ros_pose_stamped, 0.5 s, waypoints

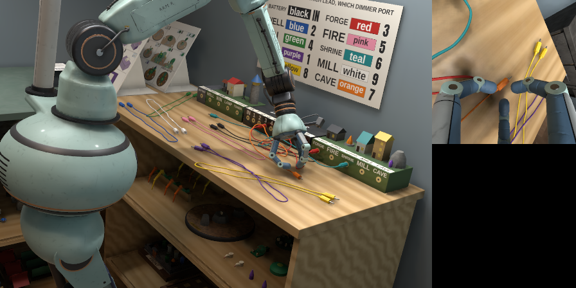R 492 -230 26, -6 -57 -82, -90 -31 29, 27, tips 0 -22 133, 18 10 133, -18 11 132. Base. Camera -437 -1158 539, 54 77 -34, 84 -54 11
pose: {position: {x: 0.4922, y: -0.2298, z: 0.0263}, orientation: {x: 0.799, y: -0.519, z: 0.135, w: 0.270}}
gripper: {position: 0.0267}
thumb: {thumb_x: 0.0000, thumb_y: -0.0217, thumb_z: 0.1326}
index: {index_x: 0.0183, index_y: 0.0103, index_z: 0.1330}
middle: {middle_x: -0.0184, middle_y: 0.0109, middle_z: 0.1322}
base: {forward: 0.0000, left: 0.0000, turn_left: 0.000}

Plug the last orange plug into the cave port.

pose: {position: {x: 0.4908, y: -0.2398, z: 0.0056}, orientation: {x: 0.793, y: -0.529, z: 0.132, w: 0.272}}
gripper: {position: 0.0274}
thumb: {thumb_x: 0.0000, thumb_y: -0.0224, thumb_z: 0.1333}
index: {index_x: 0.0183, index_y: 0.0104, index_z: 0.1329}
middle: {middle_x: -0.0192, middle_y: 0.0109, middle_z: 0.1322}
base: {forward: 0.0002, left: 0.0000, turn_left: 0.000}
